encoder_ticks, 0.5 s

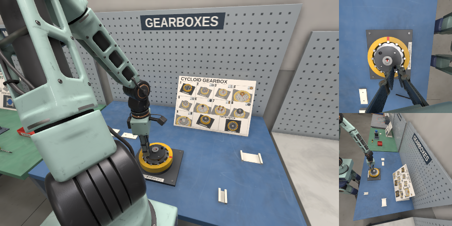R joints -59 29 -47 137 45 31 49, 341 92 101, 0 0 -100, -96 -28 0, 13. Torso joints 442. Base. Camera -72 -148 584, 80 25 -54, 28 -96 -3
1376,2379,1509,3604,2555,2396,2603,13,442,0,0,2048

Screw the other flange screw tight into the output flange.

1538,2308,1690,3622,2374,2326,2001,14,441,0,0,2048
